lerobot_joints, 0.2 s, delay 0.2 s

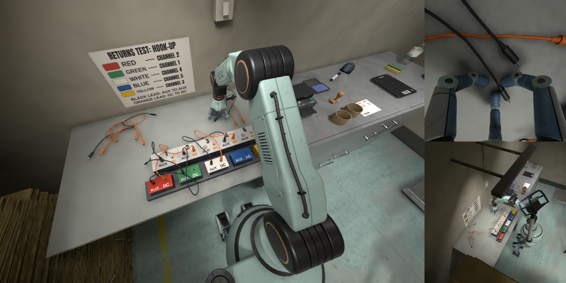R joints 2 44 79 0 49 -160, 576 -22 863, 0 0 -100, -92 38 0, 22, tips 0 -20 133, 17 9 133, -16 9 133. Torso joints 268. Base. Camera 39 189 1503, 51 -17 -85, -31 -95 0
{"j1.pos": 2.1, "j2.pos": 43.9, "j3.pos": 78.8, "j4.pos": 0.3, "j5.pos": 49.1, "j6.pos": -159.9, "grip.pos": 16, "thumb_x.pos": 0.0, "thumb_y.pos": -19.6, "thumb_z.pos": 133.1, "index_x.pos": 16.5, "index_y.pos": 9.4, "index_z.pos": 132.8, "middle_x.pos": -16.1, "middle_y.pos": 9.3, "middle_z.pos": 132.7, "t1.pos": 268.3, "forward.pos": 0.0, "left.pos": 0.0, "turn_left.pos": 0.0}

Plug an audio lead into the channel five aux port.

{"j1.pos": 2.0, "j2.pos": 44.1, "j3.pos": 79.0, "j4.pos": 0.3, "j5.pos": 48.8, "j6.pos": -159.8, "grip.pos": 16, "thumb_x.pos": 0.0, "thumb_y.pos": -18.6, "thumb_z.pos": 132.8, "index_x.pos": 17.1, "index_y.pos": 9.8, "index_z.pos": 133.0, "middle_x.pos": -16.4, "middle_y.pos": 8.9, "middle_z.pos": 132.3, "t1.pos": 268.3, "forward.pos": -0.1, "left.pos": 0.1, "turn_left.pos": 0.0}
